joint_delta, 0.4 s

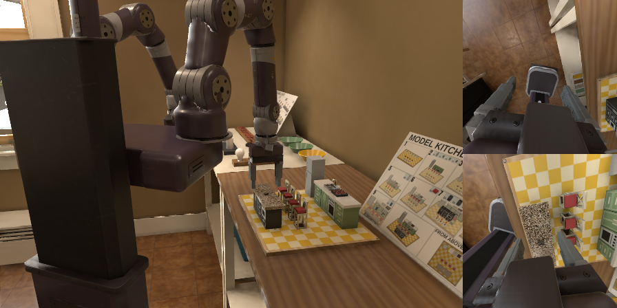R joints 18 15 54 104 0 7 -48, 318 -270 121, 0 0 -100, 50 -87 0, 70. L joints -13 35 25 93 0 28 13, 452 99 163, 0 0 -100, 0 -100 0, 94. Torso joints 827. Base. Camera -613 -504 493, 90 33 -28, 34 -94 -2

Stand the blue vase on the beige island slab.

R498484490511499516503500 B500500500
